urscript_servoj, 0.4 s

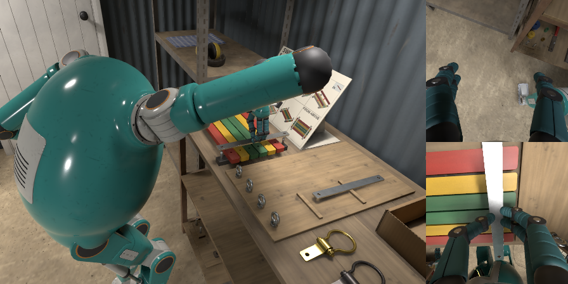R joints 141 79 -116 122 -73 68 -9, 433 -220 903, 0 0 -100, -32 -95 0, 8, tips 0 -12 144, 12 13 146, -12 13 146. L joints -36 18 8 127 -149 37 -100, 163 372 583, 51 0 -86, 0 -100 0, 126, tips 0 75 145, 12 -74 147, -12 -74 147. Torso joints 395. Base. Camera -251 -755 1441, 56 62 -55, 75 -66 3
servoj([2.4639, 1.3744, -2.0228, 2.1273, -1.2715, 1.1898, -0.1642]) # right
rq_move(239) # right
set_thumb([0.000, -0.012, 0.144]) # right
set_index([0.012, 0.013, 0.146]) # right
set_middle([-0.012, 0.013, 0.146]) # right
servoj([-0.6364, 0.3099, 0.1465, 2.2091, -2.5993, 0.6461, -1.7516]) # left
rq_move(0) # left
set_thumb([0.000, 0.075, 0.145]) # left
set_index([0.012, -0.074, 0.147]) # left
set_middle([-0.012, -0.074, 0.147]) # left
set_torso([0.395])
set_base([0.000, 0.000, 0.0000])

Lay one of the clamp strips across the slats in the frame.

servoj([2.4508, 1.3610, -2.0290, 2.1336, -1.2965, 1.1843, -0.1522]) # right
rq_move(255) # right
set_thumb([0.000, 0.005, 0.136]) # right
set_index([0.012, 0.000, 0.140]) # right
set_middle([-0.012, -0.001, 0.140]) # right
servoj([-0.6367, 0.3099, 0.1463, 2.2089, -2.5991, 0.6453, -1.7518]) # left
